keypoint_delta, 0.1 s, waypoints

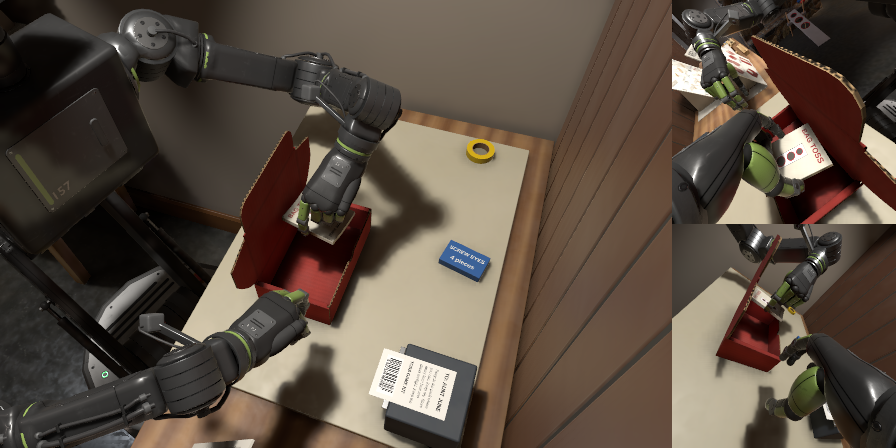R -109 765 351, 15 97 21, 57 -26 78, 60, tips 15 9 124, 23 85 126, 6 84 125, -10 40 66, -22 39 59. L -57 761 564, -14 99 9, 53 0 85, 48, tips 15 -2 125, 15 -85 126, 6 -45 63, -10 -42 56, -22 -42 51. Base. Camera 895, -3 81 58, 100 3 0

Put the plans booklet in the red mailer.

R501500501502498501496502495i500500500r500500500l500500500 L499525500491501487506501511t500482500i501517499m500501501r500500500l500500500 B500500500
